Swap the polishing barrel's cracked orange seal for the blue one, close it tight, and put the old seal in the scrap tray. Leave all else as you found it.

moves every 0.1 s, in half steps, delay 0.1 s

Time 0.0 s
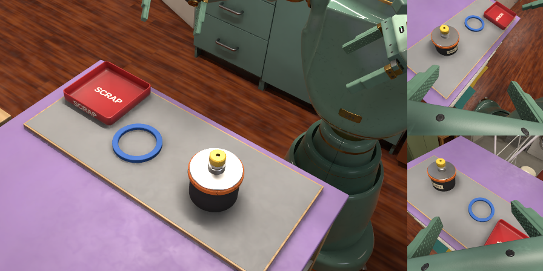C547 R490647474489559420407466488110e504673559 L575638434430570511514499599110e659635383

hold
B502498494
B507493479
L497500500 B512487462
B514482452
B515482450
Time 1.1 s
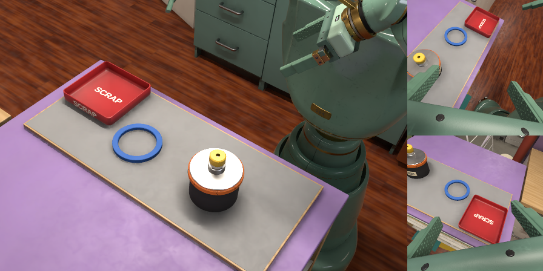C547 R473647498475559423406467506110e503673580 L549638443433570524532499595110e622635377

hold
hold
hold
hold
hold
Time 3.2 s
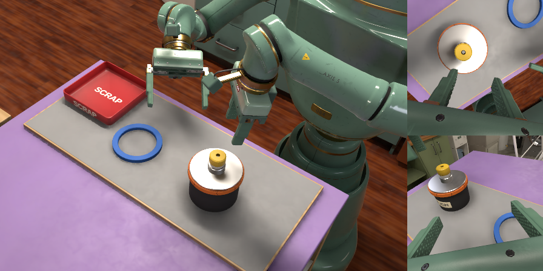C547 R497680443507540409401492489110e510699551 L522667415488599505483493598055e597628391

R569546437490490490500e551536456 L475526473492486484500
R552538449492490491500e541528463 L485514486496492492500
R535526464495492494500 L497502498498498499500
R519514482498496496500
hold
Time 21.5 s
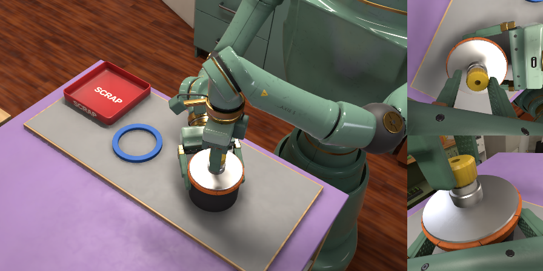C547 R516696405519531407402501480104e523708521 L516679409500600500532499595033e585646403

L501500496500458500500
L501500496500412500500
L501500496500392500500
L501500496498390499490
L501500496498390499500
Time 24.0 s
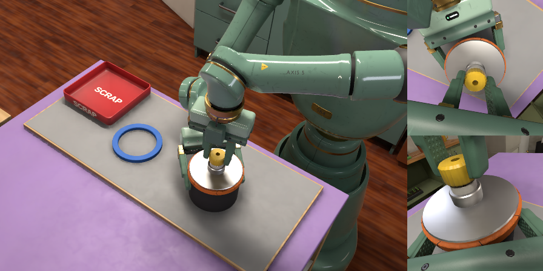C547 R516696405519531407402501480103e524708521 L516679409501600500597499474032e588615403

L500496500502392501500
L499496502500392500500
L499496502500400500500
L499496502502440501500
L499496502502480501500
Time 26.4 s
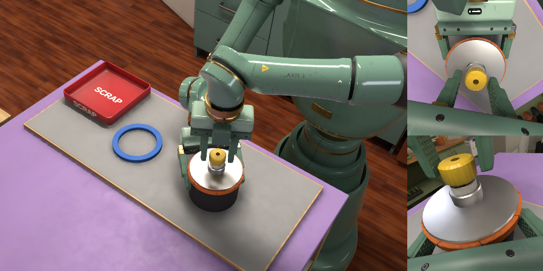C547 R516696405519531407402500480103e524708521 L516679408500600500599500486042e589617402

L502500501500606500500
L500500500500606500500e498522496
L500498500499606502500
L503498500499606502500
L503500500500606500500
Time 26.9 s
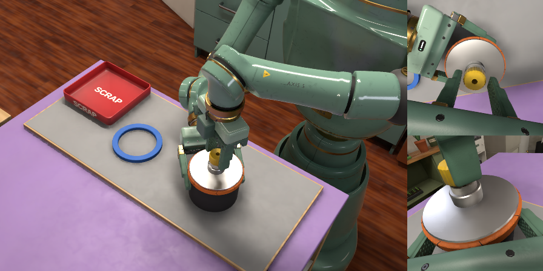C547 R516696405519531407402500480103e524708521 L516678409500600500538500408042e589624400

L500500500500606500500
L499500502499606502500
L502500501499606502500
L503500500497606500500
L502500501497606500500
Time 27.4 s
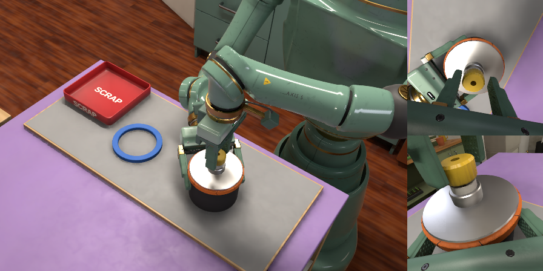C547 R516696405519531407402500480103e524708521 L516678409500600500440500420042e588632399

L502500501500606500500
L500500500500606500500
L500500500499606502500
L502500501499608502500
L502500501499608502500
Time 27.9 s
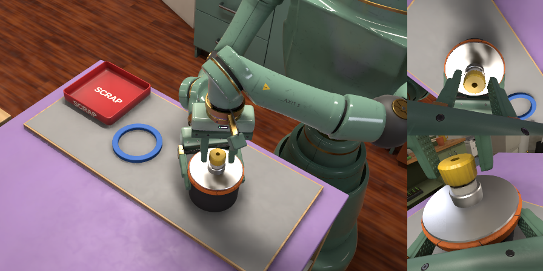C547 R516696405519531407402500480103e524708521 L516679409500600500401500510042e587639400

L500500500499606502500
L500498500500606500500
L502500501500606500500
L502500501499606502500e498510503
L501498498499606502500e501500498
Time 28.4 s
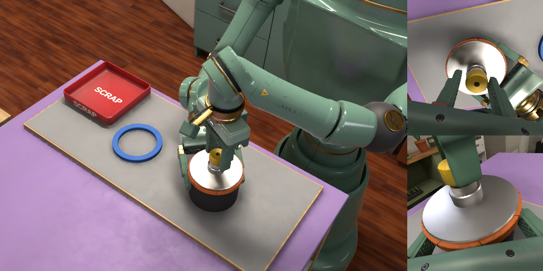C547 R516696405519531407402500480103e524708521 L516679409500600501458500591042e585646402

L501498498499606502500e501496498
L502500501499600502483
L502500501500562500500
L502500501500516500500
L501500496498460499500
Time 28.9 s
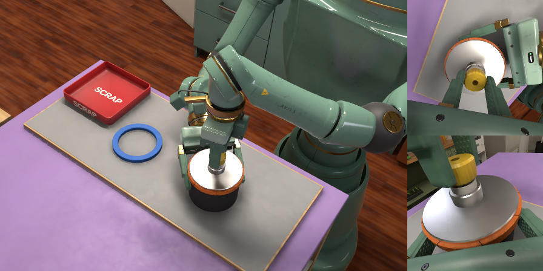C547 R516696405519531407402501480104e524708521 L516678409500600500535500594032e585647403

L501500496498412499500
L501498496500392500500
L501498496500390500490
L501498496498390499500
L501498496498388499500
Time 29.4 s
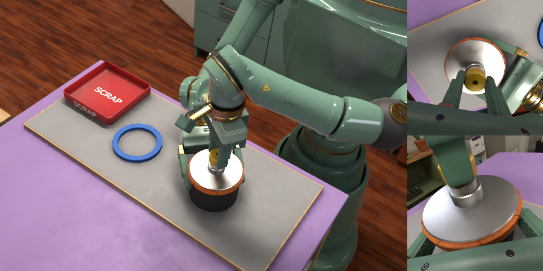C547 R516696405519531407402501480103e524708521 L516679409500600500454500589032e587642401

L501498496501388498500
L501498496501390498500
L500498497498390499500
L500498497498388499500
L501498496500388500500
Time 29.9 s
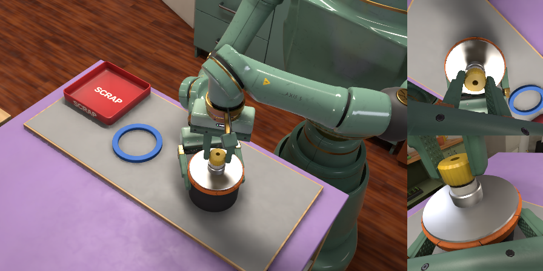C547 R516696405519531407402501480103e524708521 L516679409500600500400500505032e588634399

L501498496501390498500
L500498497501390498500
L501498498501388498500
L501498498501388498500
L501496498501390498500
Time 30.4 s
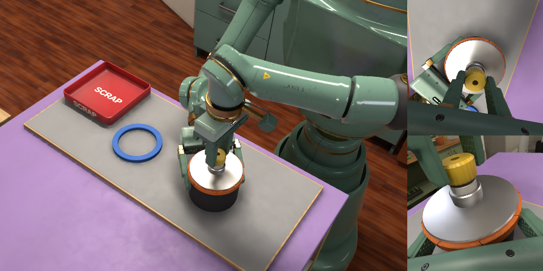C547 R516696405519531407402501480103e524708521 L516679409500600500445500416032e589627399

L501496498501390498500e501464508
L501496498501390498500
L500496500503390500500
L500496500503390500500
L500496500503390500500
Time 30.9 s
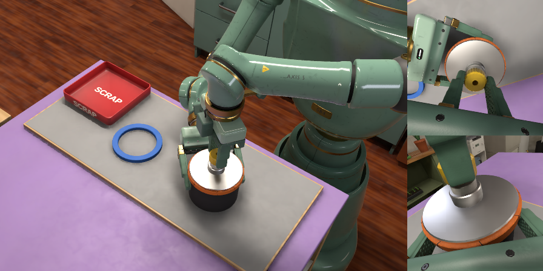C547 R516696405519531407402500480103e523708521 L516679409500600499545499411032e589619401

L500496500502390501500
L500496500502392501500e503494500
L500496500502392501500
L500494500502392501500e501498498
L499494502500392500500
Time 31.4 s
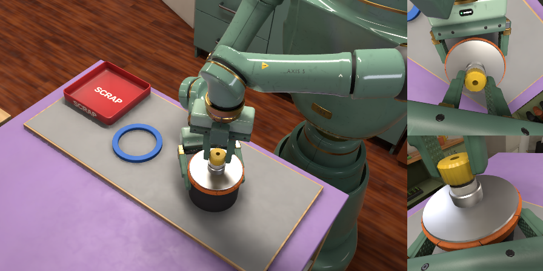C547 R516696405519531407402500480103e524708521 L516679409500600500600500495032e588614403

L499492502500392500500
L499492502500400500500
L499492502500440500500
L499492502502480501500
hold
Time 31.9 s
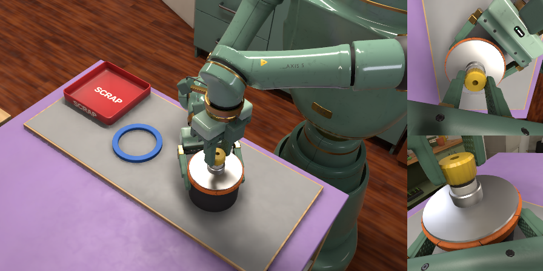C547 R516696405519530407402501480103e524708521 L516678409501600500574500567032e588611406

hold
L502498501500500500500
hold
hold
hold
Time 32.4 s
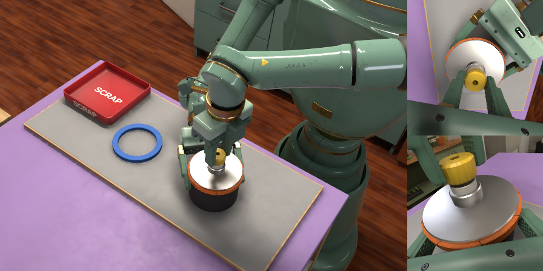C547 R516696405519531407402501480103e524708521 L517679409500600499573500568032e588611405

L502498501500500500500
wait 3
L500498500500500500515
L500496500500504500510
L499492502500514500500
L499494502500550500500
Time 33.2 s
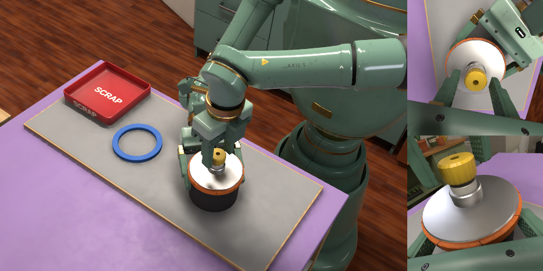C547 R516696405519531407402500480103e524708521 L516678408500600499574500567042e588611405

L500498500500588500500
L503500500500604500500
L503500500500606500500
L501500498499606502500
L500500500499606502500
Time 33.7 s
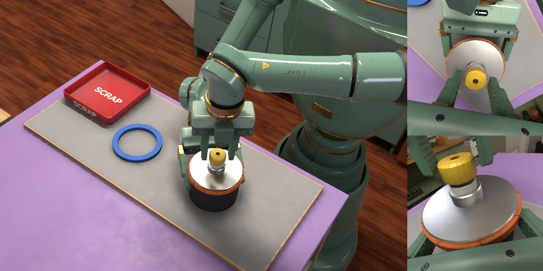C547 R516696405519531407402500480103e524708521 L516678409500600500600500496042e589617402

L502500501500606500500
L502500501500606500500e499522494
L502500501499606502500
L503498500499606502500
L501500498500606500500
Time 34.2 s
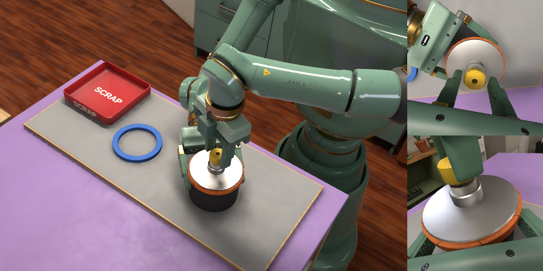C547 R516696405519531407402500480103e524708521 L516678409500600500547500412042e589624399

L500500500498606499500
L502500501497606500500
L502500501499606502500
L500500500500606500500
L500500500500606500500
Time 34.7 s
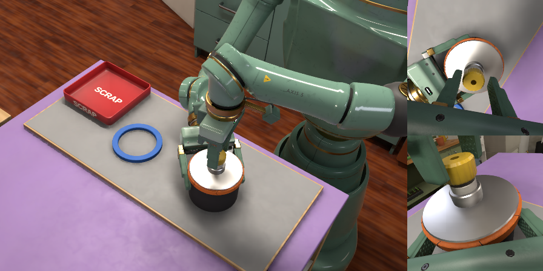C547 R516696405519531407402500480103e524708521 L516678409500600500449500414042e588632399

L502500501499606502500
L502500501499608502500
L502500501499606502500
L502500501499606502500
L502500501500606500500
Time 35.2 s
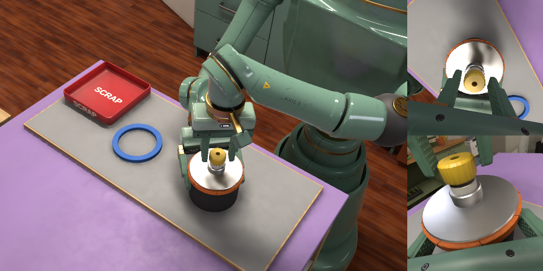C547 R516696405519531407402500480103e524708521 L516678409500600500400500500042e587639400

L500500500500606500500
L501500498499606502500
L502500501499606502500e498514506
L502500501499606502500e499504502
L500500500499606502500e500502500
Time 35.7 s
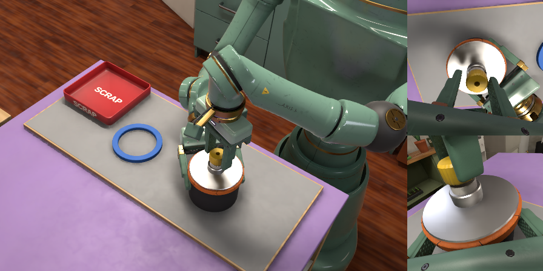C547 R516696405519531407402500480103e524708521 L516678409500600500449500586042e586645402

L500500500499606502500e500500500
L502498501500600500483e501496498
L502498501500564500500
L501498498500516500500
L501498496500458500500
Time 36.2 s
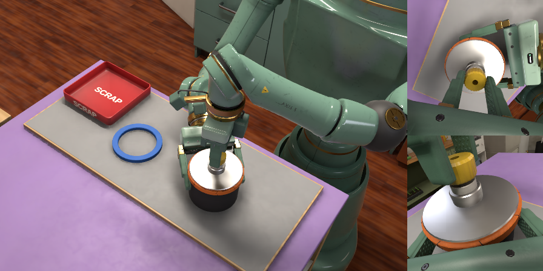C547 R516696405519530407402501480103e524708521 L516678409500600500535499594032e586645402

L501498496498412499500
L500498497498394499500
L500498497498390499490
L501498496498390499500
L501498496498390499500
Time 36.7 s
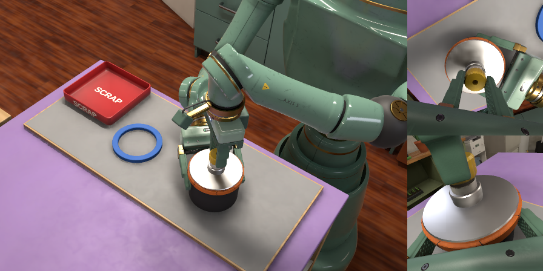C547 R516696405519531407402501480103e524708521 L516678409500600501463500593032e587640400

L501498496498388499500
L500498497498388499500
L500498497498390499500
L501498496500390500500
L501496496500390500500
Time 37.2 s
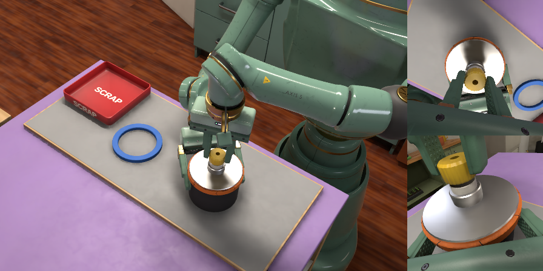C547 R516696405519531407402501480103e524708521 L516678409500600500401500515032e588632399

L500496497501390498500
L501498498501390498500
L501498498498388499500
L501498498498390499500e502466507
L501498498500390500500
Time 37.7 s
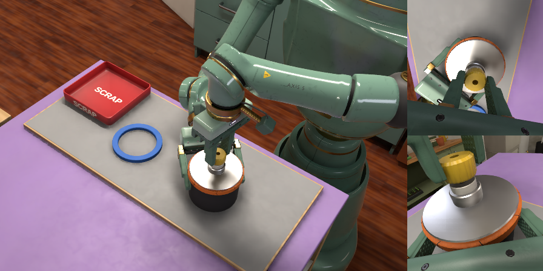C547 R516696405519531407402500480103e524708521 L516678409500600500437500422032e589625399

L501496498500390500500
L500498500501390498500
L500498500501392498500e499468514
L500498500500392500500
L502498501500392500500e501484506
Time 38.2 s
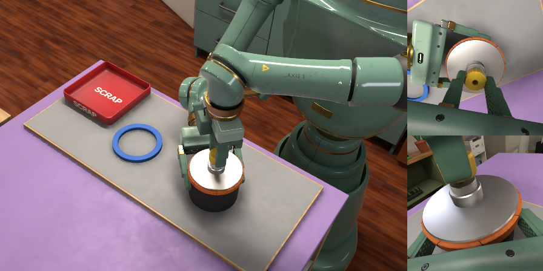C547 R516696405519530407402501480103e524708521 L516678409500600500536500407032e589617402

L502498501500394500500e503496500
L500498500500394500500e500500500
L500498500501392498500e500498503
L500496500501392498500e502500501
L500496500500392500500
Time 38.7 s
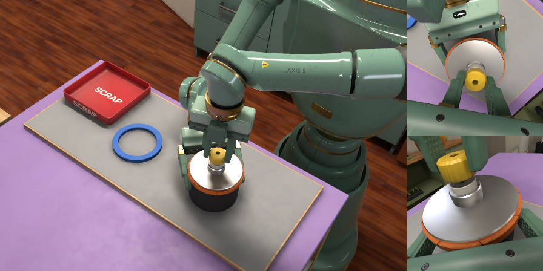C547 R516696405519530407402501480103e524708521 L516678409501600500599499484032e588614403

L500496503500394500500
L500494503500402500500
L499496502500438500500
L500498500
hold
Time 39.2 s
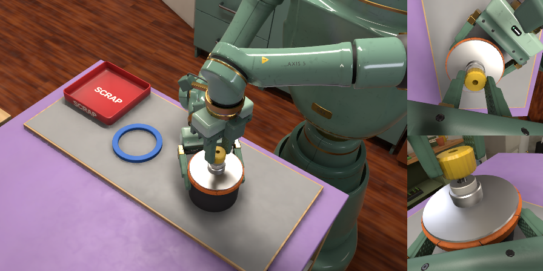C547 R516696405519530407402501480103e524708521 L516677409501600500575500567032e588611406

hold
R502500501502500501514 L500480500
R502498504 L503464500500500503500
R496490522 L518464493503500512500
R490482546 L531470486505500524500
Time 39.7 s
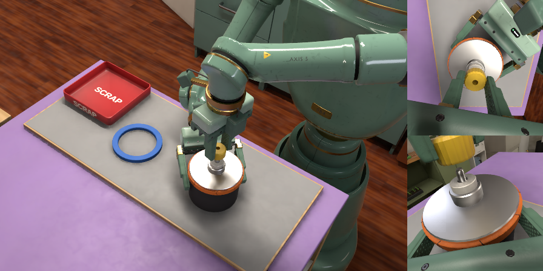C547 R517696406519531407402501480110e524708521 L516673408500600500574500567032e589608406

R487472563504500501500 L539482482507500530500
R485462572510498503500 L543492480510500533500
R491456551519496505500 L543496480510500533500
R497454523530494507500 L543496480510500533500
R499454504536494510500 L544496478509500534500
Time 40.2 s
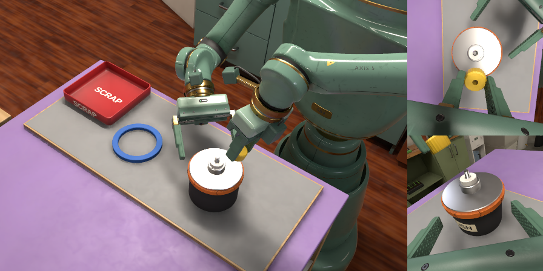C547 R514688421519539410402500479110e514704531 L527669403472596507571516568032e613604389

R499456494537494508460 L546496480507500533500
R500460480535494507460e425408430 L545494481509500532500
R503466467534494508465e437402424 L543494480509500532500
R505474461528496509500e456412426 L540494480508500529500
R505480464522498507500e473428439 L534496486506500525500
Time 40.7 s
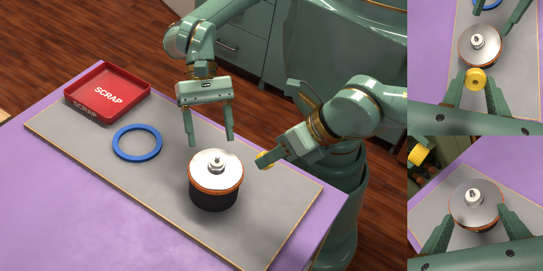C547 R514677417520568429404500473059e493682514 L539668398443581514563533570032e641611378

R501488478512498504500e488458466 L519496492503500515500
Re496486492
hold
hold
hold
